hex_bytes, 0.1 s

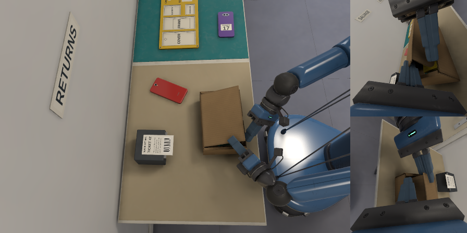R 181 941 304, -50 64 -58, -74 -66 -10, 0. L 125 923 285, -52 21 82, 37 93 -1, 5. Base. Camera 1038, -8 92 38, 100 8 0

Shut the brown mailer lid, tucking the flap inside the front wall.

84C7F8795800800800FFF80280580580C80280DFEB800800800
